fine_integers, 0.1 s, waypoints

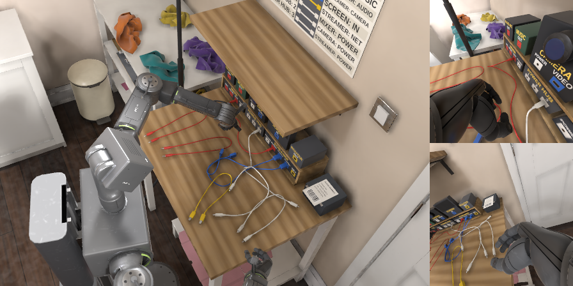R 429 -122 190, -22 86 -47, 91 1 -40, 18, tips 13 24 105, 20 55 105, 6 54 106, -8 34 55, -18 33 50. L 541 448 103, 55 -14 -82, 30 -89 35, 10, tips 14 -24 90, 14 -56 91, 6 -37 62, -8 -33 55, -18 -33 50. Base. Camera 149 -596 1395, 17 60 -78, 97 -23 4
42855,-12204,18999,-16450,-13068,-5206,1776,1285,2411,10465,2008,5482,10528,565,5413,10551,-849,3398,5507,-1822,3307,4970,54070,44757,10328,27134,5754,7733,1028,1411,-2353,9049,1438,-5588,9146,568,-3694,6209,-795,-3334,5516,-1786,-3278,5006,0,0,0

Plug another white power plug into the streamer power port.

42842,-12270,19005,-16448,-13003,-5217,1765,1268,2397,10467,1973,5540,10622,564,5418,10548,-853,3390,5508,-1803,3310,4975,56611,38698,9657,27832,2892,7401,1268,1411,-2204,9049,1430,-5649,9162,568,-3673,6171,-798,-3357,5433,-1749,-3282,4942,26,11,-6
